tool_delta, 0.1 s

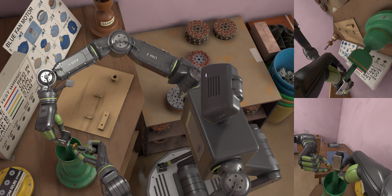R -269 1124 482, 39 79 -48, -31 -38 -87, 3, tips 15 34 124, 16 58 126, 7 45 62, -11 43 56, -22 42 51. L -212 1141 457, -94 4 35, -34 -36 -87, 0, tips 15 -39 124, 16 -54 126, 6 -45 64, -10 -42 57, -22 -41 52. Base. Camera 1433, 2 86 51, 100 -3 0

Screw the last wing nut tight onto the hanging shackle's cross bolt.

R500500500500500500497t501512496i502489496r500500500l500500500 L500499501t500494498i501508497r500500500l501501501 B500500500
